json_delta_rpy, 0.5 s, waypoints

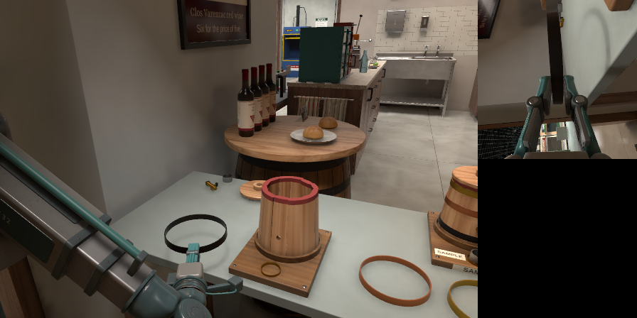R 303 -330 72, 86 50 -8, -7 -4 -100, 16. Base. Camera -225 -718 557, 84 42 -36, 44 -90 -2

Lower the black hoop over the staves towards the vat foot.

{"arm": {"position": {"x": 31.3, "y": -53.0, "z": 132.8}, "rotation": {"roll": 0.3, "pitch": -0.6, "yaw": -0.2}, "grip": 0.00}, "base": {"forward": 0.0, "left": -0.1, "turn_left": 0.0}}
